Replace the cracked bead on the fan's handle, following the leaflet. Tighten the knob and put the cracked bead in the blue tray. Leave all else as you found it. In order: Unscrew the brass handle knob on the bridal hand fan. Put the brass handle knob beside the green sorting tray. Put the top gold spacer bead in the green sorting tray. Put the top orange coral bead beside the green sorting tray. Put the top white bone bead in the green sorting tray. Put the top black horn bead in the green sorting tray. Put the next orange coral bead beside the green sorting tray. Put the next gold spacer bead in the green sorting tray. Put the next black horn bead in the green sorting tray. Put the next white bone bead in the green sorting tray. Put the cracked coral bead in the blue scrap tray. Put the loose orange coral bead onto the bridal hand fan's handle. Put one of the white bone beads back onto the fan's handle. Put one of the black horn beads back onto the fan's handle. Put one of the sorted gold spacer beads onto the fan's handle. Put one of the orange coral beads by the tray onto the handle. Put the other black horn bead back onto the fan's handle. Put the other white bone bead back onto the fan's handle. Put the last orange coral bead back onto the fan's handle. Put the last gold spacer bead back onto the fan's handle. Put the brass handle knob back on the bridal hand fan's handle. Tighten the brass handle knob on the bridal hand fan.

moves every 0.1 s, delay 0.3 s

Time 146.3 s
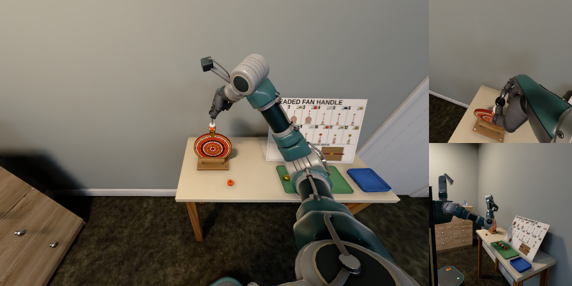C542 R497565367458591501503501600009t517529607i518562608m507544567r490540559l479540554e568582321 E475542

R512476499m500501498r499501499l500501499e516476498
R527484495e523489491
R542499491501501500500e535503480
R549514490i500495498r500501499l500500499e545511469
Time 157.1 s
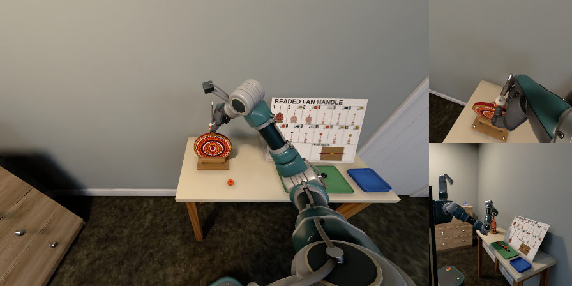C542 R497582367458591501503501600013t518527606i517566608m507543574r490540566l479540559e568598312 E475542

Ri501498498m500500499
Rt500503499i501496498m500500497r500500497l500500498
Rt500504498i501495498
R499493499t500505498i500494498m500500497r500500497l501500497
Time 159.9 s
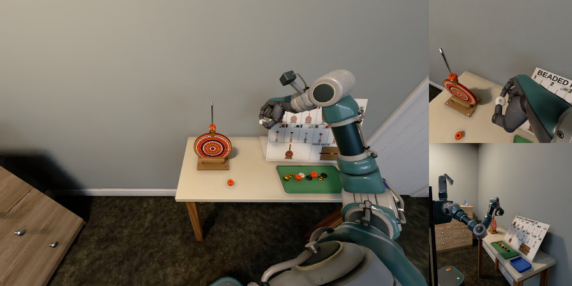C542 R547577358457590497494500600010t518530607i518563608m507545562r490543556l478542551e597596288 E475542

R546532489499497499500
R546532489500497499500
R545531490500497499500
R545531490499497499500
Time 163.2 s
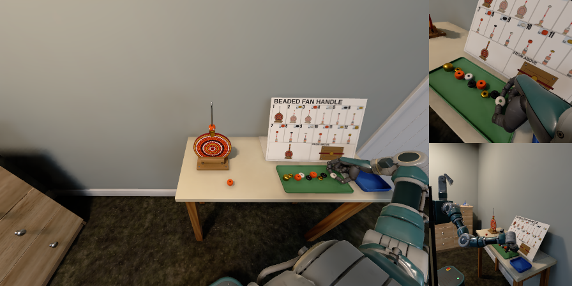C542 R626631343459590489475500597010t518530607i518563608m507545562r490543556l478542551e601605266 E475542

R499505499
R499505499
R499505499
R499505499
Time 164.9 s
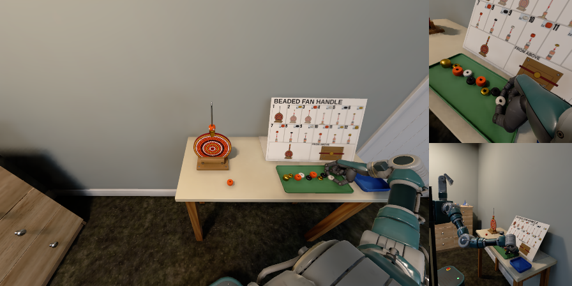C542 R626635343459590490476500597010t517530607i518565609m507545562r490543556l478542551e600606266 E475542

R485477503500501500500t499494500i499507499m500499503r500498502l500499502
R472473505500502500500t499493500i499508499m500498507r500497504l500499503
R458473508500503500500i499505499m500499508r500498506l501497504
R449476510500503500500m500499507l501499505
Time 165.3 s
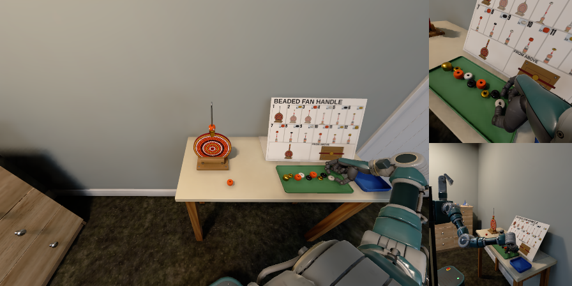C542 R624630343459590490476500597016t517526606i518568609m507545563r490543556l478541551e600606265 E475542

R444479511500503501500m500500505r500500503
R444479511501503501500r500500502l500500503
R445479511501504501500r500500502
R445478511501504501500m500500501r500500502l500500502
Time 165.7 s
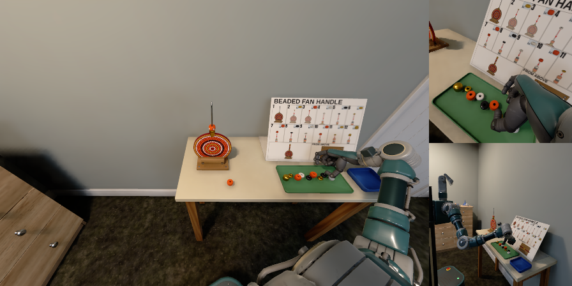C542 R605620347459591491480501598023t516520606i517573608m507543572r490540562l479539557e595612264 E475542

R445478511500504501500r500500502
R445478511500503501500r500500502
R445478511500503501500
R445478510501503501500
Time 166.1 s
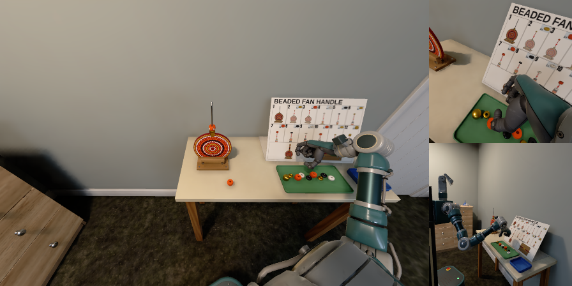C542 R583612352458591494486500599023t516520606i517573608m507543574r490540565l478539559e591616266 E475542

R444479510501504501500
R444479510501504501500
R445478510500503500500
R445478510500503500500
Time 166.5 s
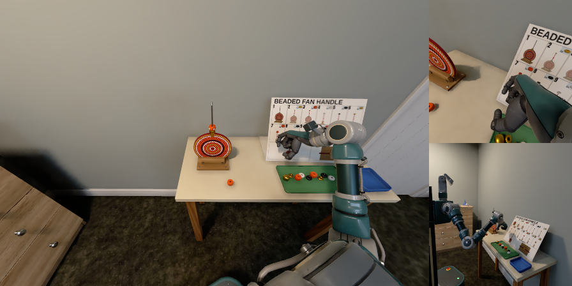C542 R561603356458591496491501600023t516520606i517573608m507543574r490540566l478539559e588616273 E475542

R445478510501504501500
R445478510501504501500
R445478510501503501500
R445479510500503501500
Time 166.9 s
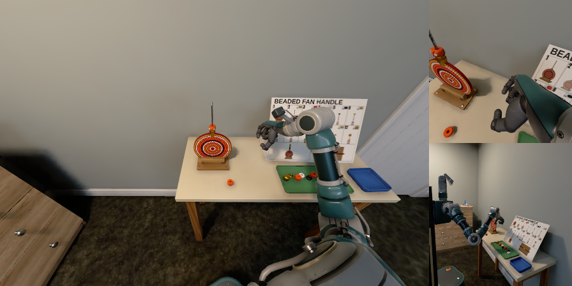C542 R539595361458591498496501600023t516520606i517573608m507543574r490540566l478539559e586611285 E475542

R446482508500503501500
R448486506500503501500
R451492504
R457497502
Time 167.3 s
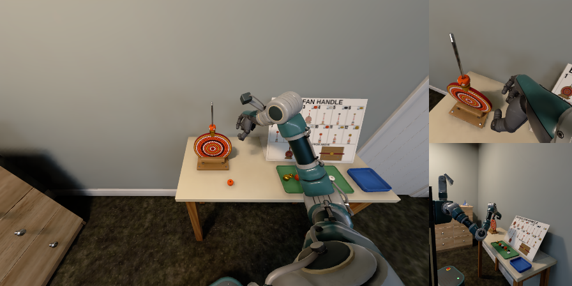C542 R517587365458591500501501600023t516520606i517573608m507543574r490540566l478539559e578604301 E475542

R468500500
R479501499
R489500499
hold
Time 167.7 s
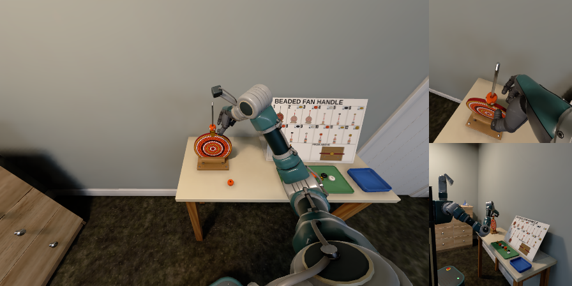C542 R500585367458591500502501600023t516520606i517573608m507543574r490540566l478539559e567603310 E475542

hold
hold
hold
hold
hold
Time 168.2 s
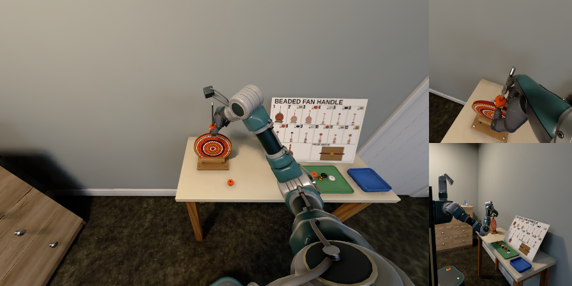C542 R497586367457590500502501600023t516520606i517573608m507543574r490540566l478539559e565603310 E475542

R500500498
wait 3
Rt501505500i500495500
R499499498501501500500
Ri501495500
Rt500502500i501495500
Rt500502500i501495500
Rt500502500i500495500
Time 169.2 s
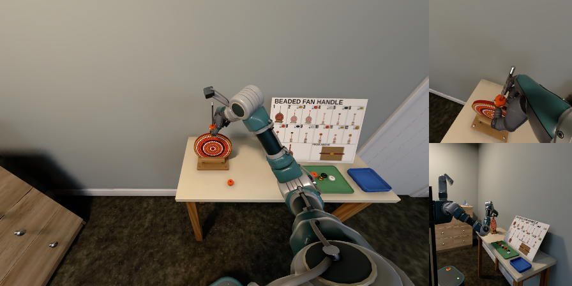C542 R497586366457590501503500600017t517524606i517569608m507543574r490540566l478539559e565603310 E475542

Rt500503500i499500500
Rt500499500i500498499
Rt500502499i501496498m500500499r500500499l501500499
R500499499t500504498i501493497m500500497r500500497l501500497
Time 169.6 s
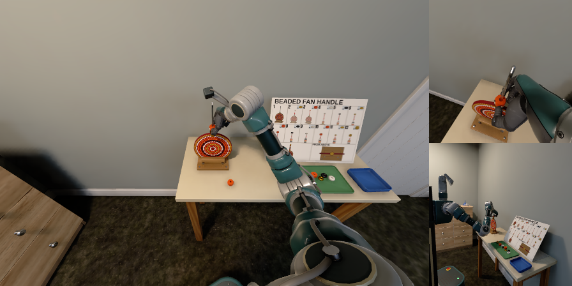C542 R497586367457590501503500600013t517526607i517565608m507543574r490540566l478539559e565603310 E475542

R499494499t500505498i501493497
R499487499t500506498i501492497m500500497r500500497
R499478499500500500500m500500497r500500497l500500498e498485511
R499473500m500500497l500500498e504476514
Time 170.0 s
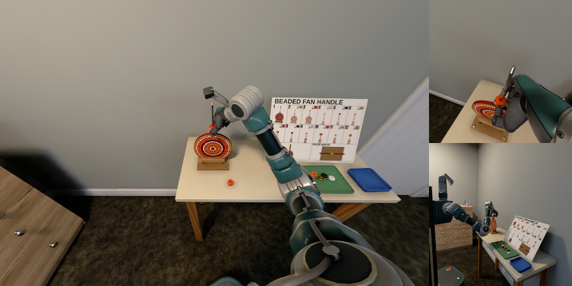C542 R497585366457590501503500600012t517527606i518565608m507543572r490540564l479539557e565603310 E475542

R499469500t501505498m500500497r500500497l500501498e507471515
R499470500m500500497r500500497l501501498e508470514
R498469500e506469513
R498470500m500500497r500501497l500501498e506470511
